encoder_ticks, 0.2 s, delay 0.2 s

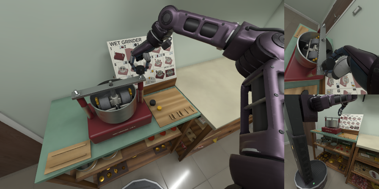R joints 112 36 -100 82 126 -64 -33, 534 -61 1134, 0 0 -100, 26 96 0, 31, tips 13 17 104, 20 61 105, 5 61 105, -9 36 47, -18 35 43. Torso joints 671. Base. Head -8 46. Camera 131 -13 1394, 69 -9 -72, -14 -99 0
3321,2458,915,2984,3480,1320,1677,31,13,17,104,20,61,105,5,61,105,-9,36,47,-18,35,43,671,0,0,2048,1958,2571

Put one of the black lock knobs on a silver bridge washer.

3316,2459,916,2983,3480,1321,1674,16,14,36,99,19,51,103,5,52,102,-9,36,46,-18,34,43,671,0,0,2048,1958,2571
